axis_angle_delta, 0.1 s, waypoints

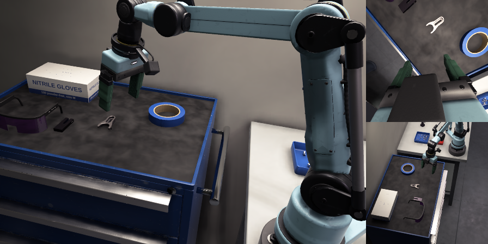R 443 185 1102, 19 8 -98, 36 -93 0, 84. Camera -167 427 1432, 70 -50 -51, -54 -84 8

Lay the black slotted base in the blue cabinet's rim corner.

position: 6.1 4.0 -2.6; rotation: 0.25 -0.47 0.85 13.4
